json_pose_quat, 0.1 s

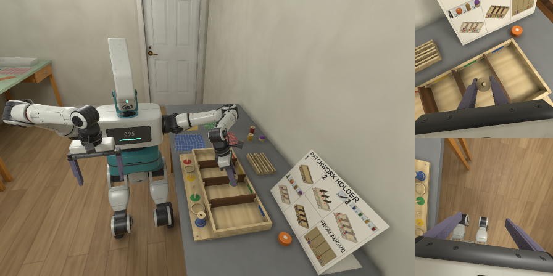R 430 -95 225, 0 0 -100, 0 -100 0, 128. L 436 458 111, 16 38 -91, 92 -40 0, 35. Base. Camera 1092 82 803, -80 27 -53, 28 96 7
{"right": {"position": [0.430, -0.095, 0.225], "rotation": [0.000, 1.000, 0.000, 0.000], "gripper": 0.128}, "left": {"position": [0.436, 0.458, 0.111], "rotation": [0.116, -0.819, -0.534, -0.176], "gripper": 0.035}, "base": [0.000, 0.000, 0.000]}

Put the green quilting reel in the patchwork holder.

{"left": {"position": [0.428, 0.414, 0.110], "rotation": [0.118, -0.808, -0.552, -0.169], "gripper": 0.001}}
